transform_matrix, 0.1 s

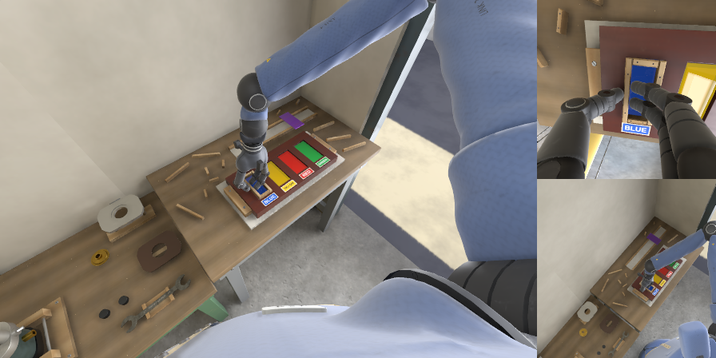R 611 -65 66, -5 11 -99, 45 -89 -12, 10, tips 0 -16 177, 15 16 178, -15 16 177. Base. Head -13 53. Camera 130 -22 745, 58 -13 -80, -23 -97 0
matrix: 0.894 0.446 -0.048 0.611 0.449 -0.887 0.107 -0.065 0.005 -0.117 -0.993 0.066; gripper: 0.010; thumb: 0.000 -0.016 0.177; index: 0.015 0.016 0.178; middle: -0.015 0.016 0.177
base: 0.000 0.000 0.000
head: -0.228 0.926

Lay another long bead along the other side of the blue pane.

matrix: 0.893 0.448 -0.035 0.611 0.449 -0.889 0.091 -0.066 0.009 -0.097 -0.995 0.067; thumb: 0.000 -0.016 0.176; index: 0.015 0.016 0.177; middle: -0.015 0.015 0.177
head: -0.228 0.924
